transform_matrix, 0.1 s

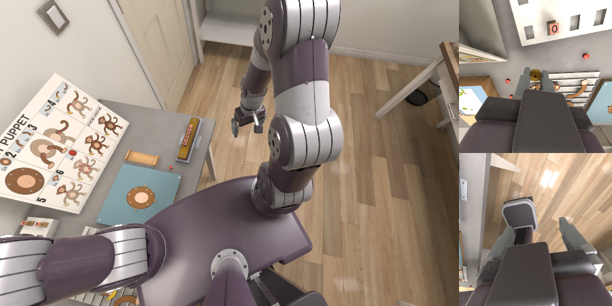R 331 -246 125, 0 0 -100, 0 -100 0, 94. L 127 574 76, 0 0 -100, 65 -76 0, 23. Base. Camera -4 -23 762, 38 -17 -91, -40 -92 0
right matrix: 1.000 0.000 -0.001 0.331 0.000 -1.000 -0.001 -0.246 -0.001 0.001 -1.000 0.125; gripper: 0.094
left matrix: 0.760 0.650 0.004 0.127 0.650 -0.760 0.000 0.574 0.003 0.002 -1.000 0.076; gripper: 0.023
base: 0.000 0.000 0.000

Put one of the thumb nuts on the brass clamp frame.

right matrix: 1.000 0.000 -0.002 0.332 0.000 -1.000 -0.001 -0.246 -0.002 0.001 -1.000 0.125
left matrix: 0.713 0.702 0.003 0.138 0.702 -0.713 0.000 0.554 0.002 0.003 -1.000 0.086; gripper: 0.000
